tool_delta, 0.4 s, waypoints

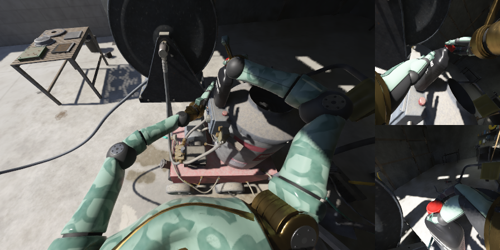R 177 273 515, -28 50 82, 95 0 33, 32, tips 11 17 104, 14 61 105, 3 62 105. L 144 352 385, 99 7 12, 12 -8 -99, 24, tips 47 -87 62, 22 -120 81, 3 -129 86. Head -14 54. Camera 1340, 0 82 57, 100 0 0

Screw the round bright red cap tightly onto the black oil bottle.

R506503510504500498485t506536485i502475491m501485495 L500501500500500500500t501500500i500500500m500501501
